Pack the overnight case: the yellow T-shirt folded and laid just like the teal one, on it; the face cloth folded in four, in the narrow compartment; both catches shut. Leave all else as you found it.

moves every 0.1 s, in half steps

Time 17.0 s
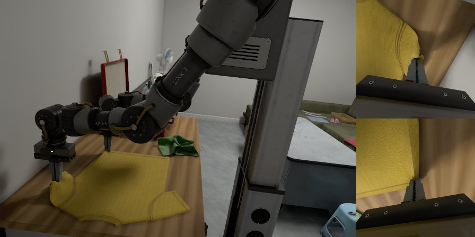C518 R432625498500600500400500506003e507560509 L410618424500600501400500506003e482551400

R508490500 L528468499
R510490500 L530468497
R512488498 L534470497
R512488498 L538470497498500500500
R512490498500500506500 L540472497500500506500
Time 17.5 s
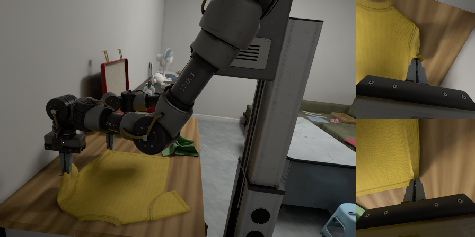C518 R434622498499600500400499506003e510561508 L419609424499600500400499506003e490556395

R514492498500500512500 L542476495502500510500
R516492501502500514500 L548480496502500514500
R516492501502500514500 L552482496500500514500
R516494501502498514500 L552488498500500514500
R516496499501498516500 L552494498502502514500
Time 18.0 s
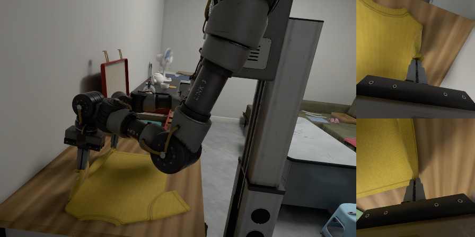C518 R439620498487599501401487506003e520564511 L432605423486599501401486506003e504562384

R518498499501500516500 L554498496502502514500
R518498499502500514500 L554502496502500514500
R516500501502500514500 L552506498502500514500
R516502499499500516500 L550512498502500514500
R514502498499500516500 L548516498501500516500
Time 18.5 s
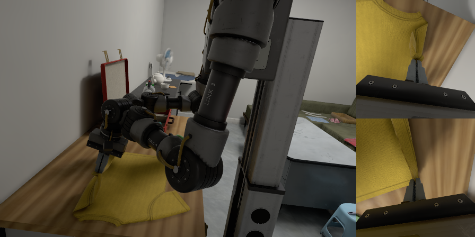C518 R443620497473596502404473506003e530565520 L446606422473596502404473506003e514564368

R514504498502500514500 L546520498502500514500
R512506498502500514500 L544522497502502514500
R512506498500500514500 L538524499504502514500
R512508500500498514500 L534528497502500512500
R512508500502498514500 L532530499502500512500
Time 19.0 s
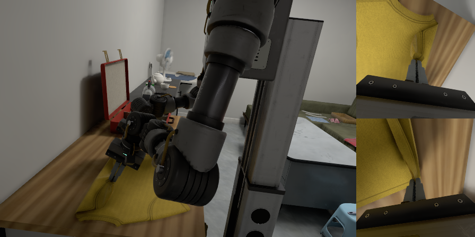C518 R446622497461592503408461505003e534562534 L457613421460592503408460505003e508559350

R508508500502500512500 L528530499502500512500
R506508500502500512500 L524532497502500510500
R506508500500500512500 L522532497502500510500
R506508500500500512500 L518530497500502510500
R506508500502500510500 L514526498500502510500
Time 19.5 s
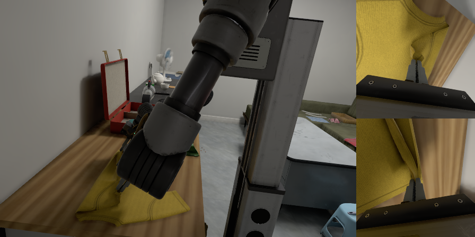C518 R448624497451587504413451505003e533559543 L463621421451587504413451506003e492552348

R504508502502500510500 L510526498500500508500
R502508500500500510500 L506524500500500508500
R502506500500500508500 L506520500500500508500
R502502500502500504500 L504512500
hold
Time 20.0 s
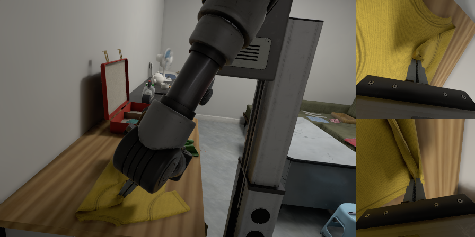C518 R449625497446584504416446504003e532558546 L464626421446584504416446505003e489553352

hold
hold
hold
hold
hold
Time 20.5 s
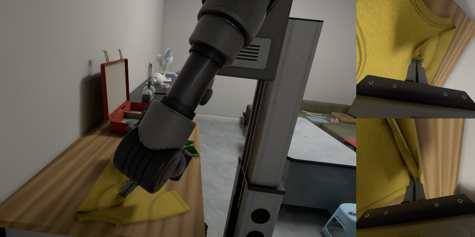C518 R449625497446584505416446504003e532558545 L464626421446584504416446505003e489553352

R500500500500500500510 L500500500500500500510
R500500500500500500506 L500498498500500500507
R500498500500500500515 L500496498500500500515
R498496500 L498494500
R500494500 L500494502500500498500
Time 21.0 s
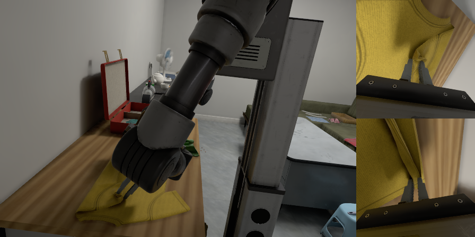C518 R449625497446584505416446504018e532558545 L464625421446584504416446506018e489552352

R508496498498500492500 L510496502500500492500
R516500499499500484500 L518498501499500484500
R520500499499500480500 L520500499499500482500
R520502499499500480500 L520502497499500480500
R520502497499500480500 L520502499501500480500
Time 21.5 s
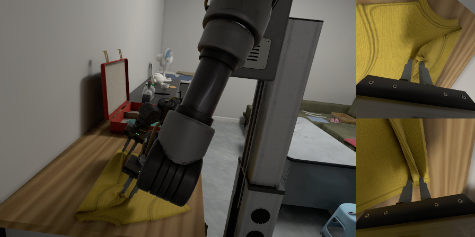C518 R453625497459591503409459505018e535560542 L469625421460591503409459506018e500555347

R520502499499500480500 L520502499499500480500
R520502499497500480500 L520502499499500480500
R520504499497500480500 L520502499499498480500
R520504499499500480500 L518502497499498482500
R520502499499500480500 L516502499499500482500
